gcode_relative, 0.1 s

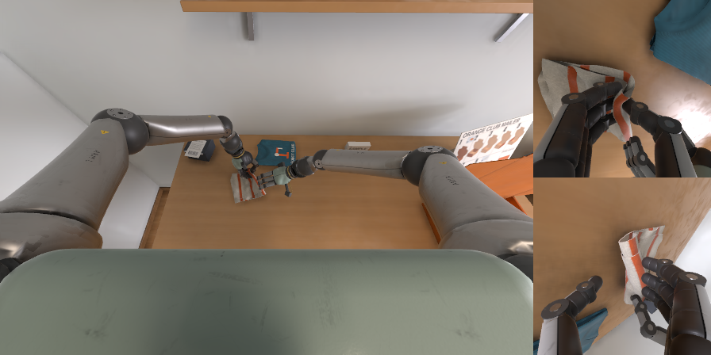R 518 5 871, 5 70 -72, -38 68 63, 52, tips 0 -36 145, 23 34 147, 0 34 146, -23 35 146. L 576 78 877, -2 -27 -96, 30 -92 25, 1, tips 0 8 143, 23 -9 145, 0 -11 146, -23 -6 145. Base. Head 0 60. Camera 123 0 1621, 49 0 -87, 0 -100 0

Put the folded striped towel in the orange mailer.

T1 G91 G1 X-1.2 Y5.2 Z-1.4 A0.2 B1.6 C-0.8 S56.6
T1 M100 (index) 0.0 -1.4 0.0
T1 M100 (ring) 0.0 -1.3 0.0
T2 G91 G1 X0.0 Y0.0 Z0.0 A0.0 B0.0 C0.0 S0.0
